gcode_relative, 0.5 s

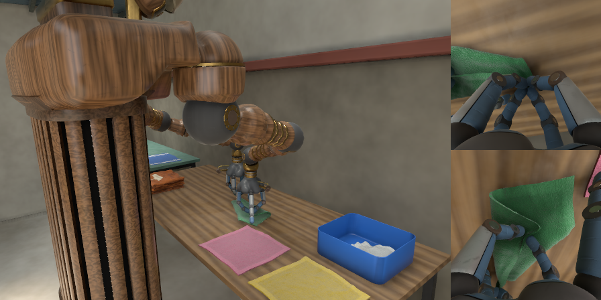R 655 235 23, -2 1 -100, -74 67 2, 11, tips 0 -17 174, 141 0 162, 0 13 172, -143 0 160. L 723 400 54, 0 0 -100, -42 91 0, 3, tips 0 15 175, 9 2 172, -1 -8 172, -13 -1 175. Base. Camera -314 -770 649, 62 76 -22, 77 -64 -4

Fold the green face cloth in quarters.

T1 G91 G1 X3.8 Y-3.7 Z-0.1 A0.4 B0.0 C0.0 S0.0
T1 M100 (thumb) 0.0 3.0 -0.5
T1 M100 (index) -7.9 0.0 5.8
T1 M100 (middle) 0.0 -3.0 -0.3
T1 M100 (ring) 8.3 0.0 6.5
T2 G91 G1 X0.0 Y0.0 Z0.0 A0.0 B0.0 C0.0 S0.0
